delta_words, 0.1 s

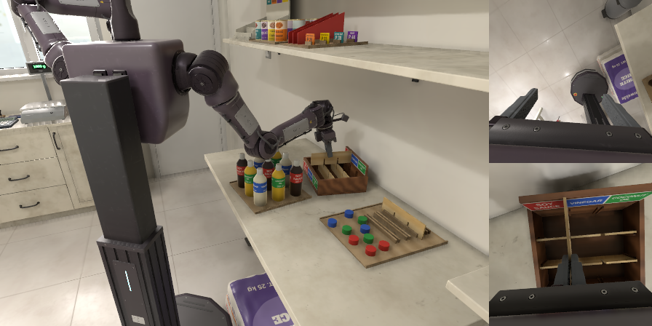R 347 534 1207, 24 97 2, 9 0 -100, 3. L -518 208 1359, 0 100 0, 97 0 -26, 110. Base. Camera 647, -2 42 91, 100 4 0

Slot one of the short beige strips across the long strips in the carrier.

R left 1 down 6 away 2 tipaway 0 close 3 L right 0 tipaway 0
